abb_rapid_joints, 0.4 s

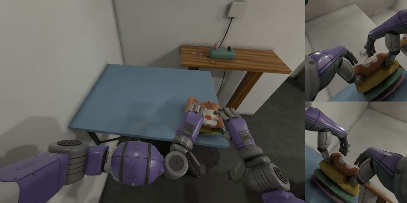R joints 6 29 -4 109 -34 10 59, 487 -203 99, 78 28 -56, 52 22 83, 46, tips 15 16 125, 21 77 125, 4 77 125, -12 77 121. L joints 60 16 -90 98 -59 -66 97, 487 -119 106, 79 -26 -55, -51 20 -83, 46, tips 15 -17 124, 21 -77 125, 4 -77 125, -13 -77 122. Torso joints 460. Base. Head 8 48. Camera 151 11 545, 66 9 -74, 14 -99 0
T_ROB_R: MoveAbsJ [5.6,28.8,-3.7,109.2,-34.2,9.5,59.0], vmax, fine, tool0;
T_ROB_R: g_MoveTo 45.6;
T_ROB_R: Set_thumb [15.0,16.2,124.7];
T_ROB_R: Set_index [20.9,76.7,125.2];
T_ROB_R: Set_middle [3.7,77.0,125.2];
T_ROB_R: Set_ring [-12.1,77.5,121.1];
T_ROB_L: MoveAbsJ [59.6,15.5,-89.6,97.6,-59.1,-66.4,96.6], vmax, fine, tool0;
T_ROB_L: g_MoveTo 45.5;
T_ROB_L: Set_thumb [15.1,-16.6,124.3];
T_ROB_L: Set_index [20.6,-77.0,125.4];
T_ROB_L: Set_middle [4.0,-77.3,125.3];
T_ROB_L: Set_ring [-12.6,-77.1,121.8];
Set_torso [459.9];
Set_base [0.0,0.0,0.0];
Set_head [8.0,47.9];

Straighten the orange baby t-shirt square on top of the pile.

T_ROB_R: MoveAbsJ [4.9,31.6,-4.9,111.3,-33.3,6.3,60.7], vmax, fine, tool0;
T_ROB_R: g_MoveTo 45.5;
T_ROB_R: Set_thumb [14.8,16.3,124.7];
T_ROB_R: Set_index [21.0,76.6,125.2];
T_ROB_R: Set_middle [3.7,77.2,125.3];
T_ROB_R: Set_ring [-12.9,77.0,121.9];
T_ROB_L: MoveAbsJ [59.3,15.9,-89.0,99.6,-57.0,-66.6,95.0], vmax, fine, tool0;
T_ROB_L: Set_thumb [15.0,-16.0,124.3];
T_ROB_L: Set_index [20.6,-77.5,125.3];
T_ROB_L: Set_middle [4.0,-77.2,125.1];
T_ROB_L: Set_ring [-12.2,-77.6,121.9];
Set_base [0.2,0.0,0.0];
